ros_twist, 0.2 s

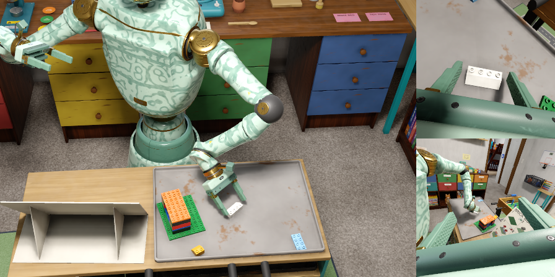R 416 -113 475, -7 99 -11, 91 11 39, 110. L 340 490 41, 21 71 -67, 96 -29 -1, 79. Base. Camera 1378 903 1490, -63 -31 -71, -47 88 2

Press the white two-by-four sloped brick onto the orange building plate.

right_twist: {linear: {x: 0.000, y: 0.000, z: 0.000}, angular: {x: 0.00, y: 0.00, z: 0.00}}
right_gripper: {position: 0.110}
left_twist: {linear: {x: 0.003, y: 0.006, z: -0.042}, angular: {x: 0.00, y: 0.00, z: 0.00}}
left_gripper: {position: 0.079}
cmd_vel: {linear: {x: 0.000, y: 0.000}, angular: {z: 0.00}}
